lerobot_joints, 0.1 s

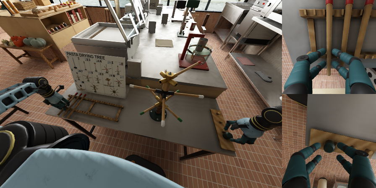R joints 101 72 -120 102 90 -70 6, 445 -370 847, 0 0 -100, 92 39 0, 39, tips 19 -28 131, 19 28 131, -19 28 131, -19 -28 131. L joints 103 113 -120 85 -94 72 -107, 241 648 814, 0 0 -100, 14 -99 0, 13, tips 18 15 131, 19 -15 131, -19 -15 131, -19 15 131. Torso joints 676. Base. Camera 123 29 1371, 58 23 -78, 37 -93 0
{"right_j1.pos": 100.9, "right_j2.pos": 71.6, "right_j3.pos": -119.8, "right_j4.pos": 101.9, "right_j5.pos": 89.5, "right_j6.pos": -69.9, "right_j7.pos": 6.5, "right_grip.pos": 35, "right_thumb_x.pos": 18.5, "right_thumb_y.pos": -27.8, "right_thumb_z.pos": 131.3, "right_index_x.pos": 18.6, "right_index_y.pos": 27.8, "right_index_z.pos": 131.0, "right_middle_x.pos": -18.6, "right_middle_y.pos": 27.8, "right_middle_z.pos": 131.1, "right_ring_x.pos": -18.6, "right_ring_y.pos": -28.0, "right_ring_z.pos": 131.2, "left_j1.pos": 103.4, "left_j2.pos": 113.0, "left_j3.pos": -120.1, "left_j4.pos": 85.5, "left_j5.pos": -94.0, "left_j6.pos": 71.8, "left_j7.pos": -107.3, "left_grip.pos": 12, "left_thumb_x.pos": 18.2, "left_thumb_y.pos": 14.8, "left_thumb_z.pos": 130.7, "left_index_x.pos": 18.6, "left_index_y.pos": -14.5, "left_index_z.pos": 131.2, "left_middle_x.pos": -18.6, "left_middle_y.pos": -14.9, "left_middle_z.pos": 130.5, "left_ring_x.pos": -18.6, "left_ring_y.pos": 15.2, "left_ring_z.pos": 130.8, "t1.pos": 676.4, "forward.pos": 0.0, "left.pos": 0.0, "turn_left.pos": 0.0}

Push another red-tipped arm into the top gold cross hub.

{"right_j1.pos": 101.1, "right_j2.pos": 71.8, "right_j3.pos": -119.7, "right_j4.pos": 102.1, "right_j5.pos": 89.6, "right_j6.pos": -70.3, "right_j7.pos": 6.5, "right_grip.pos": 35, "right_thumb_x.pos": 18.5, "right_thumb_y.pos": -28.2, "right_thumb_z.pos": 131.2, "right_index_x.pos": 18.6, "right_index_y.pos": 27.7, "right_index_z.pos": 131.2, "right_middle_x.pos": -18.6, "right_middle_y.pos": 28.1, "right_middle_z.pos": 131.2, "right_ring_x.pos": -18.6, "right_ring_y.pos": -27.7, "right_ring_z.pos": 131.4, "left_j1.pos": 101.8, "left_j2.pos": 112.6, "left_j3.pos": -119.7, "left_j4.pos": 85.3, "left_j5.pos": -93.3, "left_j6.pos": 70.7, "left_j7.pos": -107.3, "left_grip.pos": 5, "left_thumb_x.pos": 18.2, "left_thumb_y.pos": 10.8, "left_thumb_z.pos": 131.7, "left_index_x.pos": 18.6, "left_index_y.pos": -9.5, "left_index_z.pos": 131.2, "left_middle_x.pos": -18.6, "left_middle_y.pos": -10.9, "left_middle_z.pos": 131.5, "left_ring_x.pos": -18.6, "left_ring_y.pos": 11.2, "left_ring_z.pos": 131.8, "t1.pos": 673.9, "forward.pos": 0.0, "left.pos": -0.1, "turn_left.pos": 0.0}
